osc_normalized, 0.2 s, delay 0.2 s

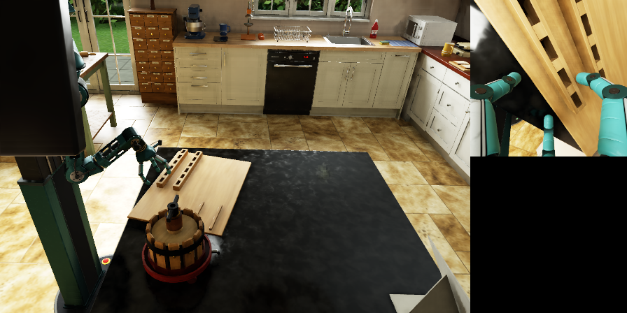R 321 132 30, 43 -8 -90, 29 -93 22, 103, tips 0 -60 153, 52 30 152, -52 30 153. Base. Camera 754 -1160 952, -5 85 -53, 100 7 2

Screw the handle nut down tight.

[0.047, -0.007, 0.002, -0.008, -0.030, 0.000, -0.40, 0.000, 0.000, 0.000, 0.000, 0.000, 0.000, 0.000, 0.000, 0.000, 0.000, 0.000, 0.000]
